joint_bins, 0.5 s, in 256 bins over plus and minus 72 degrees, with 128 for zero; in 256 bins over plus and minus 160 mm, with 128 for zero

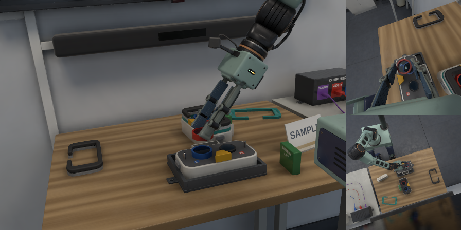R joints 23 38 46 133 42 16 61, 350 274 130, -4 60 -80, 100 6 -1, 47. Torso joints 354. Camera -322 452 409, 93 -15 -34, -18 -98 -7

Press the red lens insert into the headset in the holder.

134 134 115 121 113 142 116 71 128
